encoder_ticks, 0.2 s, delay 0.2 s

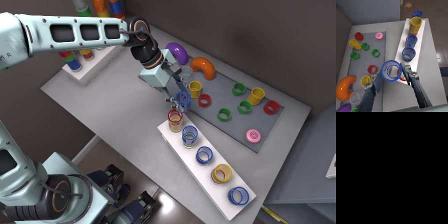R joints -38 19 -42 108 -20 52 87, 498 -108 236, 11 -47 -87, -97 -23 0, 54. Torso joints 390. Base. Camera 223 -290 827, 32 29 -90, 60 -80 -5
1612,2263,1573,3281,1819,2636,3043,54,390,0,0,2048

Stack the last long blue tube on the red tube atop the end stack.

1559,2200,1557,3364,1765,2628,3102,46,390,0,0,2048
